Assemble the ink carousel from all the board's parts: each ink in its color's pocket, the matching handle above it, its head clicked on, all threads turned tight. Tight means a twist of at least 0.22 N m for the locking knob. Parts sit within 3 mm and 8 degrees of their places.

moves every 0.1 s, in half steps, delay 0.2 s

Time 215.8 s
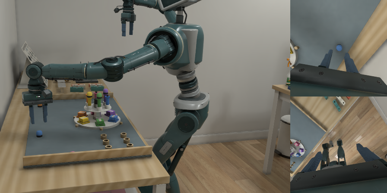C515 R479538747500600500530500595110e537494794 L398616568500600501413500451039e472557573

L500510500
L500504500
hold
hold
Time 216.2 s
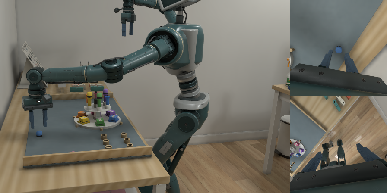C515 R479538747500600500530500595110e537494794 L397618567500600500413500451039e472558573

L500508500
L500518500500500502500
L500530500
L500536498
L500534500
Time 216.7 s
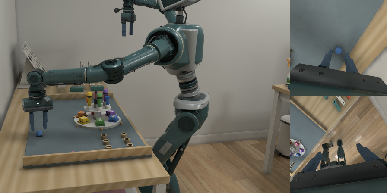C515 R479538747500600500530500595110e537494794 L397622567499600500413499451039e472559574

L500524500
L500514500
L500508500
L500504500
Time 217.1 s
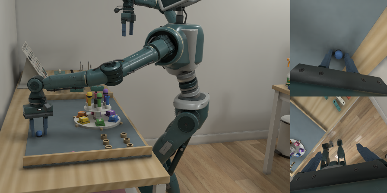C515 R479538747500600500530500595110e537494794 L397628567499600500413499451039e472561575

hold
L500500500498500500475
hold
hold
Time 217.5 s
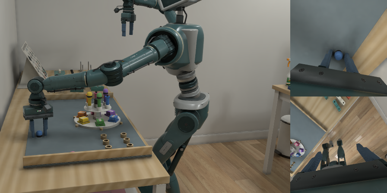C515 R479538747500600500530500595110e537494794 L397628567499600500413499451034e472561575

hold
hold
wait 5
L500488500
L502472500500502500500
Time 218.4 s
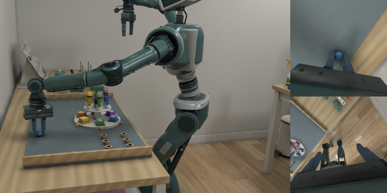C515 R479538747500600500530500595110e537494794 L397628567499600499413499451023e472561575

L509454506502504500500
L518442513502504500500
L532432524500506500500
L547428533500508498500
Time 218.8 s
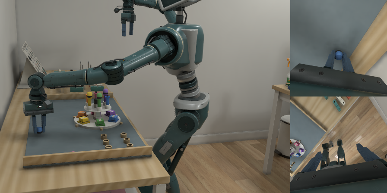C515 R479538747500600500530500595110e537494794 L398622568499600500412499453023e473559573

L560428543500510498500
L568436550500510498500
L576442554502512498500
L580448556502512498500
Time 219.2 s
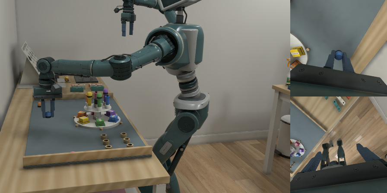C515 R479538747500600500530500595110e536494794 L409605577498600499409498459023e485549561

L581452559500512498500
L583456561500514498500
L583460561502514498500
L583464561502512498500
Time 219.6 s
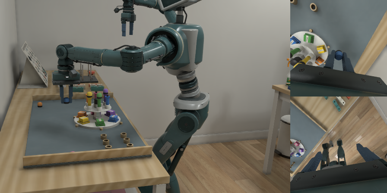C515 R479538747500600500530500595110e536494794 L427594589498600499405498468023e495539555

L582468563502512498500
L584472563502512498500
L586480564500510498500
L583492561500510500500
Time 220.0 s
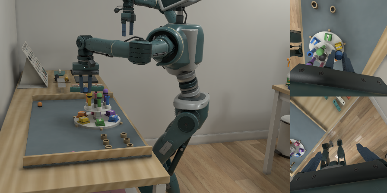C515 R479538747500600500530500595110e536494794 L443587601499600499403499476023e501534553

L568512550502508500500
L546528536502504498500
L525536521
L509532508500502500500
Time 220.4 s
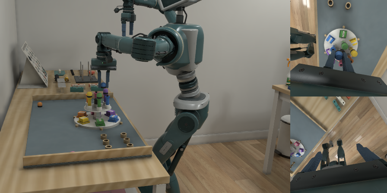C515 R479538747500600500530500595110e536494794 L460586614498600499401498483023e503532552

L502522500
L500512500
L498504500
hold
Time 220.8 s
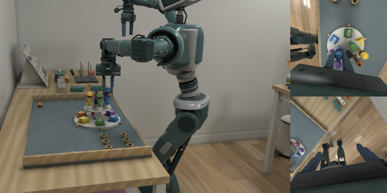C515 R479538747500600500530500595110e537494794 L463593617499600499401499484023e502533553

hold
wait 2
L498504502
L498508502
L500510500502500498500
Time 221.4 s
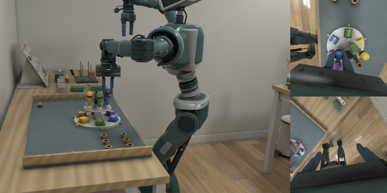C515 R479538747500600500530500595110e537494794 L463593617499600499401499484023e502533553

L500508500
L500508500
L500510500
hold
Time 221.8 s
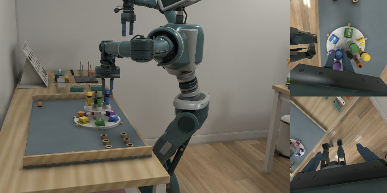C515 R479538747500600500530500595110e537494794 L463595617499600501401499484023e502533553

hold
hold
L502510500
L502514500
L500516500
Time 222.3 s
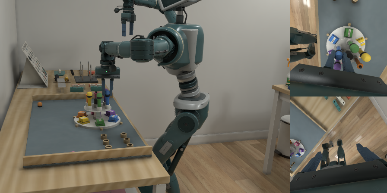C515 R479538747500600500530500595110e537494794 L463595617499600500401499484023e502533553

L500516500
L502514500
L502516500
L502518500
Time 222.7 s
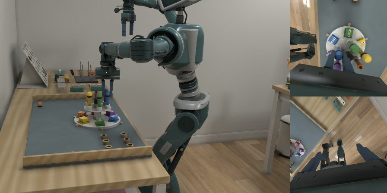C515 R479538747500600500530500595110e537494794 L462596617499600500401499484023e501533553

L502520500
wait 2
L500500500
L500498500500500498510
hold
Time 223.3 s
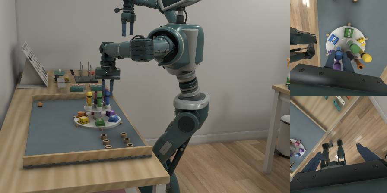C515 R479538747500600500530500595110e537494794 L463596617498600500401498484023e501533553

hold
L500498500
L500496500
L500484500
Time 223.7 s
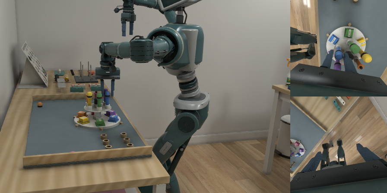C515 R479538747500600500530500595110e537494794 L463596617499600500401499484033e501533553

L500468498
L499448496500498500500
L497430493
L495414485500498500500
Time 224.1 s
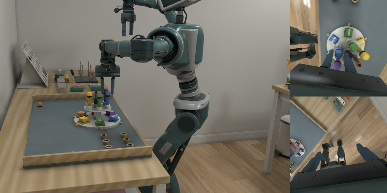C515 R479538747500600500530500595110e537494794 L463591617499600500401499484033e503532553

L491414468500496498503
L486454439500496498500
L481504413500496500500
L479532401500494500500
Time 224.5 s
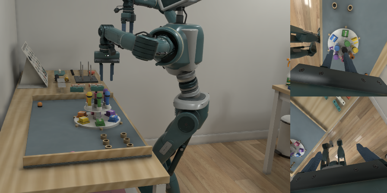C515 R479538747500600500530500595110e537494794 L462575613499600501402499482036e505530552

L477542399500494500500e557468500
L477544401498496500500
L477544401498496502500
L479544401500494502500
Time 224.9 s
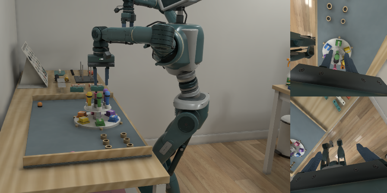C515 R479538747500600500530500595110e537493794 L457579593500600501402500478036e520519551

L478544403500494500500
L476544403498494500500
L476544403
L476544403500496502500
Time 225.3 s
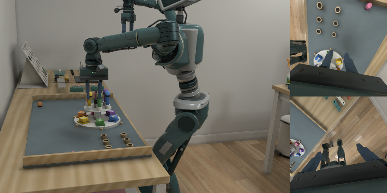C515 R479538747500600500530500595110e537493794 L452590568500600501403500474036e523518552

L476544403500494502500
L476546403e468530496
L476546404498496500500e462536497
L476548406500496500500e460542499
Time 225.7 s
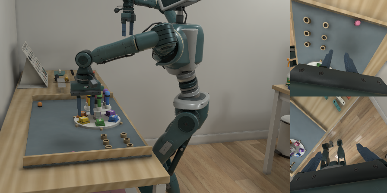C515 R479538747500600500530500595110e537494794 L448600546499600501404499471036e518522551

L479552411500496500500
L482550430
L486544453
L492536478
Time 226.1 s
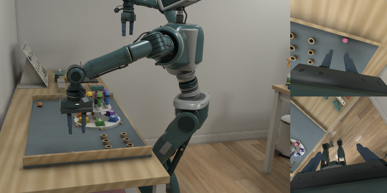C515 R479538747500600500530500595110e537493794 L444611525500600501405500468036e508531551

L497528493
L498518500
L500510502
L500504502
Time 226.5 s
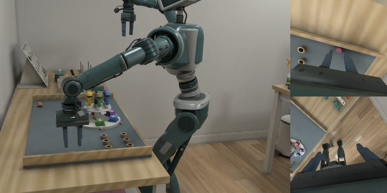C515 R479538747500600500530500595110e537493794 L442618520500600500405500468036e504534552

hold
hold
L498510500
L498520500
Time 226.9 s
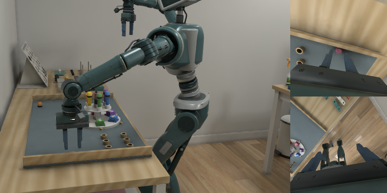C515 R479538747500600500530500595110e537493794 L442619521500600500405500468036e504535552

L500530500
L500534500498498500500
L500532500
L500524500
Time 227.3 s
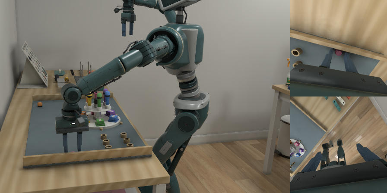C515 R479538747500600500530500595110e537493794 L442625521500600500405500467036e502537553

L500514500
L500508500
hold
hold
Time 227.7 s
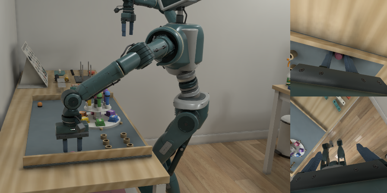C515 R479538747500600500530500595110e537493794 L442629521500600500406500467036e500539553

L500500500500500500478
hold
hold
hold
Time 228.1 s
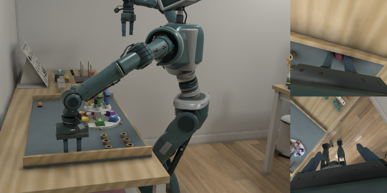C515 R479538747500600500530500595110e537493794 L442629521500600500406500467024e500539553

hold
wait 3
L501488506
L502476514
L501468529
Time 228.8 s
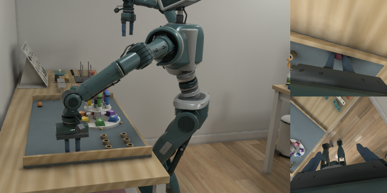C515 R479538747500600500530500595110e537493794 L442628521500600500406500467023e501538553

L502464549500498500500
L504458568
L506452580500498500500
L507450588502496500500
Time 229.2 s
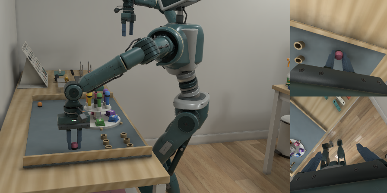C515 R479538747500600500530500595110e536493794 L442620531500600499406499466023e507531551

L506450594502496500500
L505452598500496500500e523486498
L507452599500494498500
L505452598502494498500
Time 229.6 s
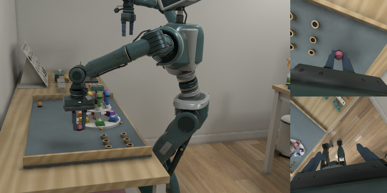C515 R479538747500600500530500595110e536493794 L443610549499600499407499464023e512526551

L505454598502494500500
L505454598
L507454599502496500500
L507456599502494498500
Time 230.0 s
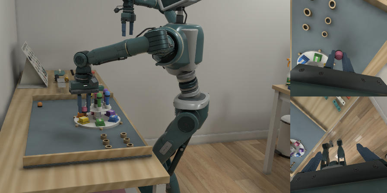C515 R479538747500600500530500595110e537494794 L444598574499600499408498460023e514525551

L505458600500494498500
L505460602500494500500
L507464603
L507468603500496500500
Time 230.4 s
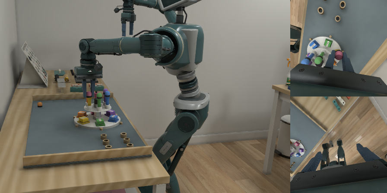C515 R479538747500600500530500595110e537494794 L445588596499600499410499456023e506530552

L506474605500494498500
L506488607
L507504603500496500500e416552550
L505524576e442534543
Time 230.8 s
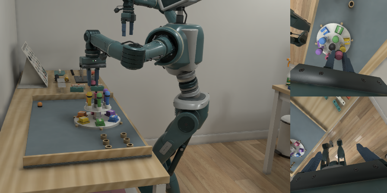C515 R479538747500600500530500595110e537494794 L447583619500600499412499453023e488544559

L504540549
L502544523
L501536508
L500522500
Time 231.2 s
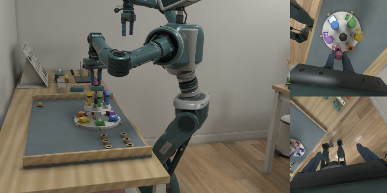C515 R479538747500600500530500595110e537493794 L447590631499600499412499452023e479550565

L500512500
hold
L500502500
hold
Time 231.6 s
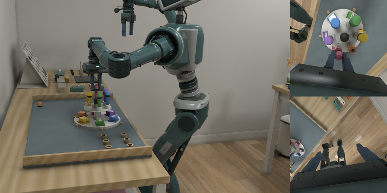C515 R479538747500600500530500595110e537493794 L447593631499600499412499452023e480551565

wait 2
L502502498
L502506498502498500500
L502510498
L500510500
L500510500
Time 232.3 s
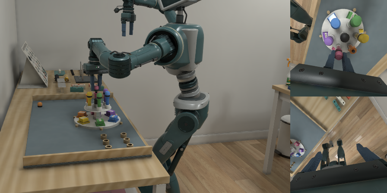C515 R479538747500600500530500595110e537493794 L447594631499600500413499451023e481551564

L500512500
hold
hold
hold
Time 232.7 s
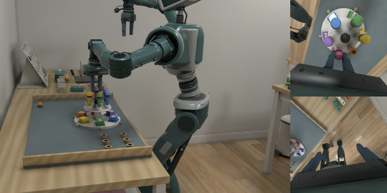C515 R479538747500600500530500595110e537493794 L447595631499600500413499451023e481551564

L500514500
L500518500
L500518500
L500520500
hold
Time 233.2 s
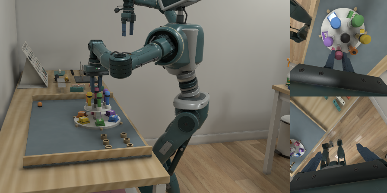C515 R479538747500600500530500595110e537493794 L447596631498600500413499451023e481551564

L500518500
L500518500
L500520498
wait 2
L498502500
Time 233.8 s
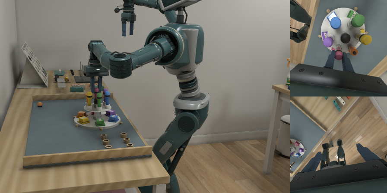C515 R479538747500600500530500595110e537493794 L447596631499600500413499451023e481551564

L500502500500500498510
L500502500
hold
hold
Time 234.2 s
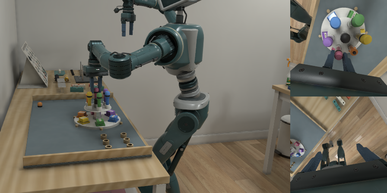C515 R479538747500600500530500595110e536494794 L447597631500600501413500451033e481551564

L500498500
L500490500
L500478500
L500466500
L500456500
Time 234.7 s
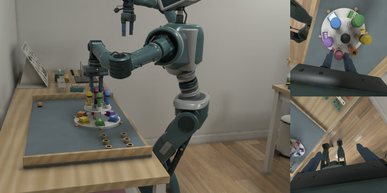C515 R479538747500600500530500595110e537493794 L447596631500600501413500451033e481551564

L498460500
L500470500
L500484500
L500496500
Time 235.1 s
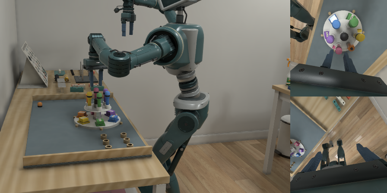C515 R479538747500600500530500595110e537493794 L447587631499600501413500451033e479549565

L500500500
hold
B500500499
B504496491
B511488476
B519480460
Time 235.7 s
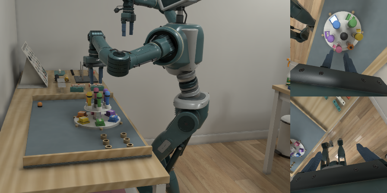C515 R479538747500600500530500595110e537493794 L447585631500600501413500451033e479549565

B524473447
B528469439
B529468437
B528469439
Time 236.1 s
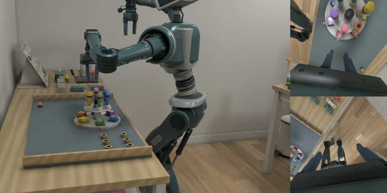C515 R483538764500600500541500591110e546493805 L439585653500600501408500461033e463549584

B524472444
B519478455
B513486471
B506494488
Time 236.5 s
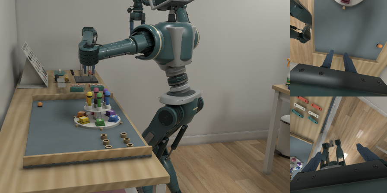C515 R494538794500600500557500582110e563493822 L429585693500600500402500479033e440549620

hold
hold
hold
hold
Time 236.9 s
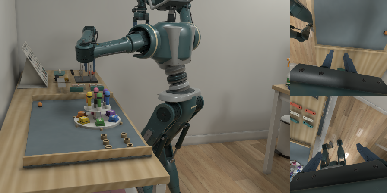C515 R498538801500600500561500579110e568493826 L428585704500600501401500484033e435549631

hold
hold
L489496494
L474492485500500500503
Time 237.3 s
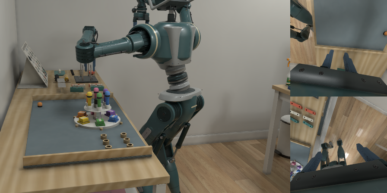C515 R498538801500600500561500579110e568493826 L428585704500600501401500484033e435549631

L458500474
L443514466
L428526457
L417534451
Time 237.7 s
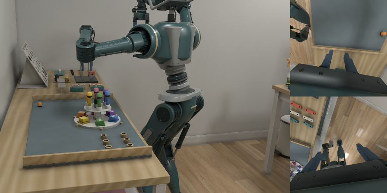C515 R498538801500600500561500579110e568493826 L422585700500600501401500485036e438547627

L413538450
L413540450500500502504
L415542451
L413544450
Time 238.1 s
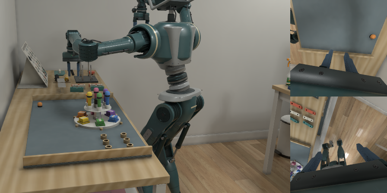C515 R498538801500600500561500579110e568493826 L406591690500600501401500484036e440546624

L415544451
L415546451
L417548453
L420550456
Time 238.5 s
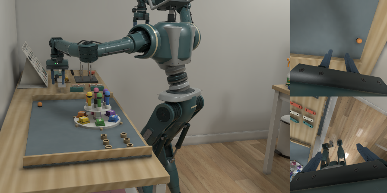C515 R498538801500600500561500579110e568493826 L385602677500600501401500484040e439549626

L435548464
L455544478
L477534490
L492526499
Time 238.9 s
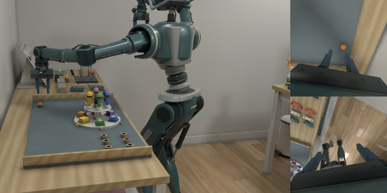C515 R498538801500600500561500579110e568493826 L371612668500600501401500484040e436553631

L498518502
L500510502
hold
hold
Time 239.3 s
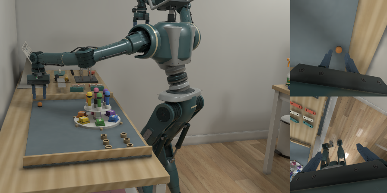C515 R498538801500600500561500579110e568493826 L367618667499600500401499485040e435556634

L500500500
hold
L500502500
L500508502
L500518502
L500528500
